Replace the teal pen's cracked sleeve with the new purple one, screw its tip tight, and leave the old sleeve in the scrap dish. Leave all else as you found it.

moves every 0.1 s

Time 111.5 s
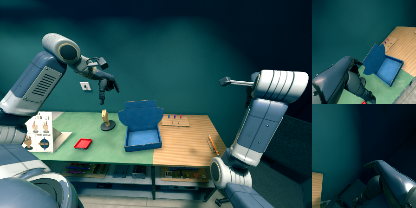C533 R601550344545580539545442568096t515488623i523606624m506606625r490540566l479539560e564598288 L448560359500600500468500405072t515512623i515395624m506456574r490460566l478461560e392557296 E518533

R502495493506498489500e543514483
R499497495506497490500e544510480
R495496498507496491500e545506478
R491494500508494492500e543500478
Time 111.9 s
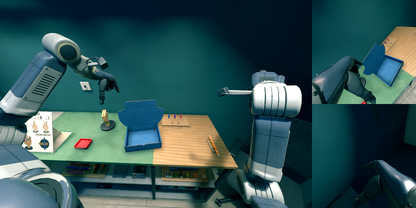C533 R600547343556568548532429563096t515488623i523606624m506606625r490540566l479539560e584602279 L448560359500600500468500405072t515512623i515395624m506456574r490460566l478461560e392557297 E518533

R488497502508493493500e541497477
R487504503506492495500e539496474
R487515503503490497500e537495471
R487524501500490499500e534495469
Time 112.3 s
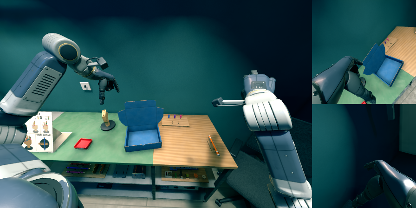C533 R594549345554558561518421559096t515488623i523606624m506606625r490540566l479539560e601600268 L448560359500600500468500405072t515512623i515395624m506456574r490460566l478461560e392557297 E518533

R489533499497491501500e531494468
R491540498495491503500e527494467
R493545495493492505500e524495467
R495547491492494507500e521494468
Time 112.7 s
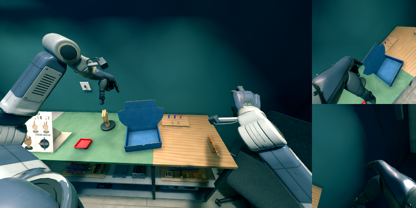C533 R589567345544564563512426567096t515488623i523606624m506606625r490540566l479539560e613598253 L448560359500600500468500405072t515512623i515395624m506456574r490460566l478461560e391557297 E518533

R497549488491495508500e518494468
R498549486490496509500e515494469
R499547484490497510500e512494472
R499543482490498510500e510495474
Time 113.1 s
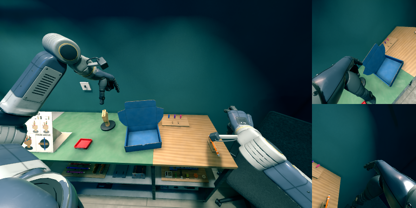C533 R587590339531577555517438577096t515488623i523606624m506606625r490540566l479539560e620596239 L448560359500600500468500405072t515512623i515395624m506456574r490460566l478461560e391557297 E518533

R499539481491499510500e507495477
R499535482492500509500e506495479
R499530483492500508500e504496483
R499523485494501507500e503497486
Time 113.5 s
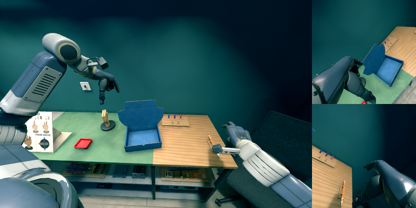C533 R586605332520586546524450583096t515488623i523606624m506606625r490540566l479539560e622594229 L448560359500600500468500405072t515512623i515395624m506456574r490460566l478461560e391557297 E518533

R499518487495501506500e503497489
R499513490496501504500e502498493
R500507494498500502500e500499497
Re500499499
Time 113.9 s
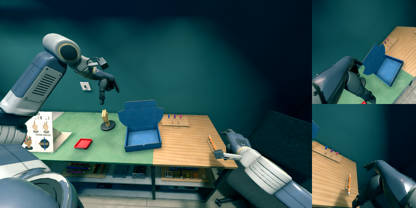C533 R586613327514591540529458586096t515488623i523606624m506606625r490540566l479539560e623594225 L448560359500600500468500405072t515512623i515395624m506456574r490460566l478461560e391557297 E518533

hold
hold
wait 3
R500499498
hold
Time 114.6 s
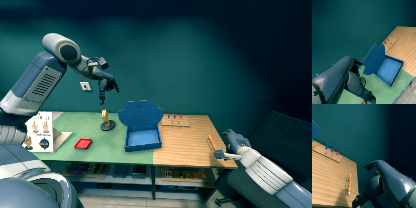C533 R586612327513591540528458586096t515488623i523606624m506606625r490540566l479539560e623593225 L448560359500600500468500405072t515512623i515395624m506456574r490460566l478461560e391557297 E518533

R500499498
hold
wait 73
B501499499
B507496494
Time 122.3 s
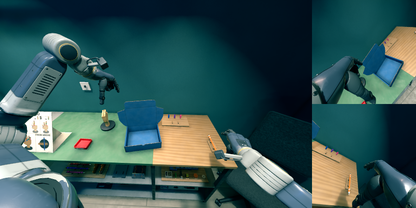C533 R586612327514591540528458586096t515488623i523606624m506606625r490540566l479539560e623593225 L448560359500600500468500405072t515512623i515395624m506456574r490460566l478461560e392557297 E518533

B517490485
B527484476
B536479468
B543474461
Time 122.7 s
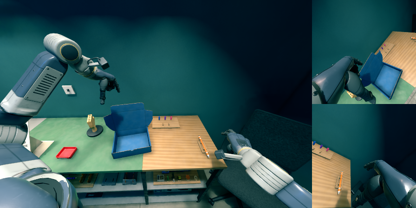C533 R586612327514591540528458586096t515488623i523606624m506606625r490540566l479539560e622593225 L448560359500600500468500405072t515512623i515395624m506456574r490460566l478461560e389557294 E518533

B548470457
B550468455
B550468454
B549470455
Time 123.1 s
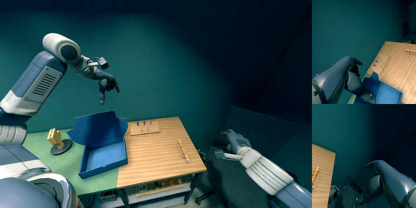C533 R586613327513591540529458586096t515488623i523606624m506606625r490540566l479539560e620593224 L448560359500600499468499405072t515512623i515395624m506456574r490460566l478461560e388557292 E518533

B546472458
B540475464
B532480471
B523486478
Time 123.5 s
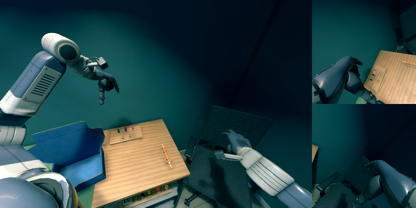C534 R585613326513591540529458586096t515488623i523606624m506606625r490540566l479539560e620593224 L447560358499600499468499405072t515512623i515395624m506456574r490460566l478461560e388557293 E518533

B514492487
hold
hold
hold
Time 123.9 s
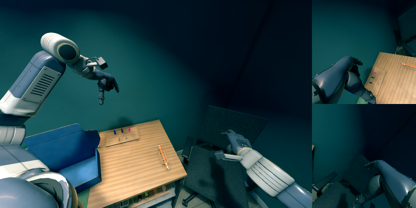C533 R586612327513591540528458586096t515488623i523606624m506606625r490540566l479539560e623593225 L447560359500600500468500405072t515512623i515395624m506456574r490460566l478461560e391557297 E518533

hold
hold
hold
hold
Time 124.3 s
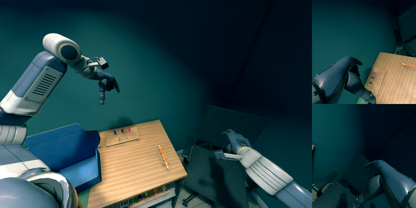C533 R586613327513591540529458586096t515488623i523606624m506606625r490540566l479539560e622593225 L448560359500600499468499405072t515512623i515395624m506456574r490460566l478461560e391557297 E518533

hold
hold
hold
hold
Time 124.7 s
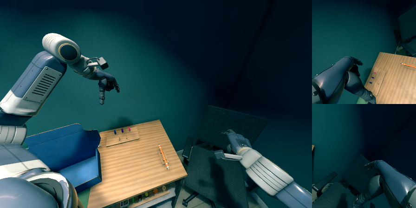C533 R586612327513591540528458586096t515488623i523606624m506606625r490540566l479539560e623593225 L448560359500600500468500405072t515512623i515395624m506456574r490460566l478461560e392557297 E518533

hold
hold
hold
hold
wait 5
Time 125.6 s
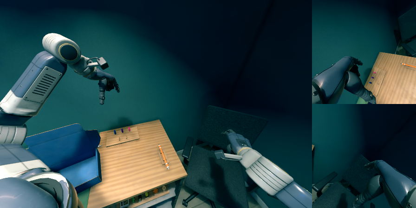C533 R586612327513591540528458586096t515488623i523606624m506606625r490540566l479539560e623593225 L448560359500600500468500405072t515512623i515395624m506456574r490460566l478461560e391557297 E518533

hold
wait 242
L499504500500499501500t500498501i500506502
L498511501500497503500t500490502i500516502
L495522503499495506500t500488501i500516501
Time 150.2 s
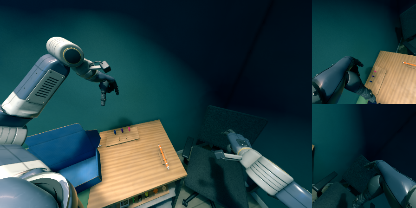C533 R586612327513591540528458586096t515488623i523606624m506606625r490540566l479539560e623593225 L447564360496600499471498404061t515507624i515406626m506456574r490460566l478461560e391558297 E518533

L493531506499492509500t500487501i500511500
L492541508498490511500i500510499e500505501
L491547509498489513500i500512500e501503502
L489550510498488514500t500497498i500512500
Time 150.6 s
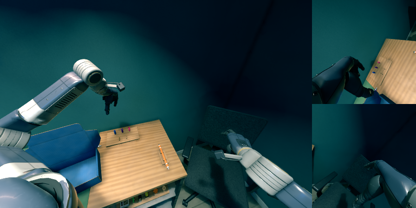C533 R586612327513591540529458586096t515488623i523606624m506606625r490540566l479539560e623593225 L442583364479598494487491401043t515496625i515421625m506456574r490460566l478461560e391560297 E518533

L489551510498487514500t500493499i500511500
L490550510498487514500t500490500i500505500
L490550510499488514500t500489500i500505500e511508516
L489551510499488514500t500489500e513508518
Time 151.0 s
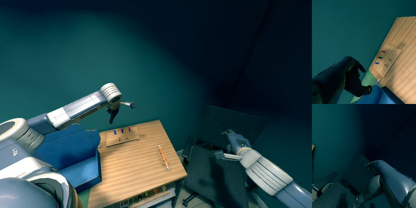C533 R586613327513591540528458586096t515488623i523606624m506606625r490540566l479539560e623594225 L437606369461591485509488401028t515485625i515429625m506456574r490460566l478461560e395565303 E518533

L489551510498488514500t500490500i500502500e518512520
L489551510498488514500t500494499i501509498m500500499l500500499e521516522
L488550511498488514500t500499500i500501500m500500501
L486549510498488513500t500495499i500505499m500501500
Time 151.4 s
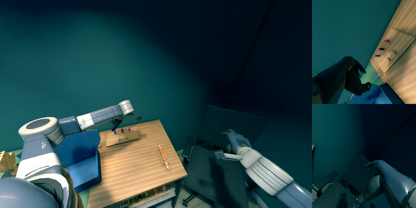C533 R586612327513591540529458586096t515488623i523606624m506606625r490540566l479539560e623593225 L431628374446580473530489405018t515478624i516433625m506456574r490460566l478461559e404571312 E518533

L484547508499489511500t501486497i501510497m500500498r500499498l501499498
L482544506499491510500t500499500i500497500m500500501r500500501l501500501e520521511
L480540505499492509500i499493501m500500501r500500501e518520508
L477537503499493507500i499491502l500500501e514518505
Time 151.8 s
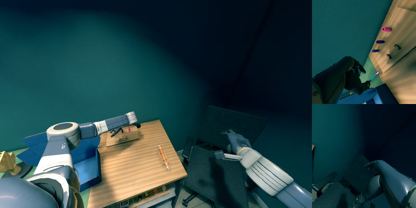C533 R586612327513591540529458586096t515488623i523606624m506606625r490540566l479539560e623593225 L422647376439571464545492411016t515475624i516432625m506457574r490460566l479461560e413581317 E518533

L475534502499494504500
L474530501499495503500
L473528499499496503500
L473525498499497502500
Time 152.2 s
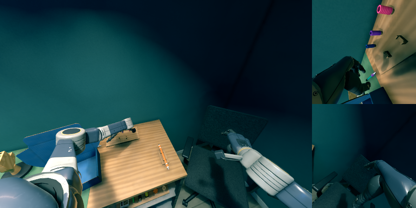C533 R586612327513591540528458586096t515488623i523606624m506606625r490540566l479539560e623593225 L412659377439567458551493414018t515476624i515430625m506457574r490460566l479461559e416588316 E518533

L475522499500497501500
L482517499500497501500
L490510499
L496504499
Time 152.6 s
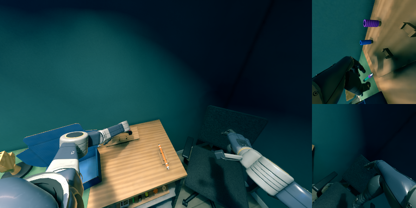C533 R586612327513591540528458586096t515488623i523606624m506606625r490540566l479539560e623593225 L403667377439566455555493417018t515476624i515430625m506457574r490460566l479461559e418593315 E518533

hold
hold
hold
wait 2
L500498499
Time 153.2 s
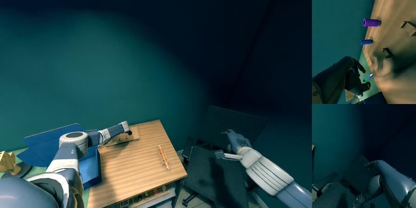C533 R586612327513591540528458586096t515488623i523606624m506606625r490540566l479539560e623593225 L403667377439566455554493416018t515476624i515430625m506457574r490460566l479461559e418593315 E518533

hold
hold
hold
L496501498
L491503497501501501500
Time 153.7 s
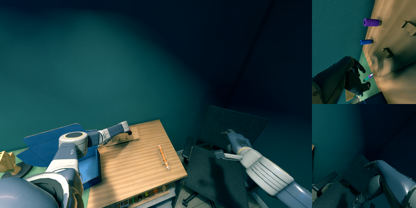C533 R586612327513591540528458586096t515488623i523606624m506606625r490540566l479539560e623593225 L403667377439566455554493416018t515476624i515430625m506457574r490460566l479461559e417593315 E518533

L483506495501502501500
L477508494501503501500e490500493
L476510495502503501500
L479510495
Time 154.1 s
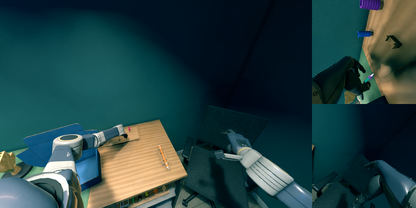C533 R586612327513591540528458586096t515488623i523606624m506606625r490540566l479539560e623593225 L393671376436565459551496414018t515476624i515430625m506457574r490460566l479461559e413594312 E518533

L484511495501501500500
L489510497
L493508497
L495507497
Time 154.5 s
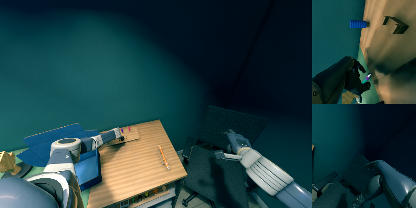C533 R586612327513591540528458586096t515488623i523606624m506606625r490540566l479539560e623593225 L388676374436566460551496414018t515476624i515430625m506457574r490460566l479461559e412596310 E518533

hold
hold
hold
L500499499t500495500i500504500
hold
